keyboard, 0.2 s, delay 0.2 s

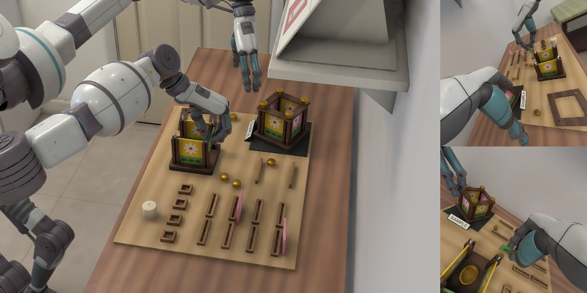R -20 958 1252, 5 100 1, 98 -4 -18, 0, tips 22 48 152, 33 66 155, 9 67 154. L 71 947 1537, -1 100 -1, -28 1 96, 119, tips 21 14 152, 30 -130 154, 6 -130 154. Base. Camera 1114, 0 62 78, 100 0 0

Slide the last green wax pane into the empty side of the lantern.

R> a2 f10 w18 e1
